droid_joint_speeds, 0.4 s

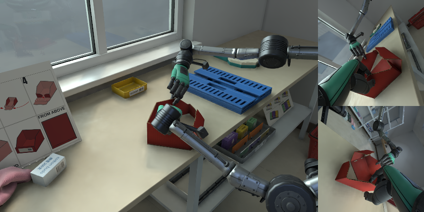R joints 87 7 -36 14 90 -91 -128, 675 -96 882, 32 36 -87, -51 84 16, 18, tips 15 23 125, 16 68 126, 6 44 74, -10 40 66, -21 39 59. L joints 54 21 -23 74 79 -76 -72, 625 91 873, 27 -28 -92, -4 95 -30, 0, tips 16 -42 122, 17 -54 123, 7 -45 63, -10 -43 56, -22 -41 51. Torso joints 203. Base. Camera 385 792 1410, 32 -80 -51, -93 -37 0

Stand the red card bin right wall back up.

[-0.11, 0.05, 0.09, 0.17, -0.08, 0.00, 0.06, 0.90, -0.002, 0.008, 0.000, -0.002, 0.001, 0.000, 0.000, 0.000, -0.003, 0.000, 0.003, 0.000, 0.000, 0.000, 0.000, 0.00, 0.00, 0.00, -0.01, 0.00, 0.00, -0.01, 1.00, 0.000, 0.000, 0.000, 0.000, 0.000, 0.000, 0.000, 0.000, 0.000, 0.000, 0.000, 0.000, 0.000, 0.000, 0.000, 0.002, 0.000, 0.000, 0.000]
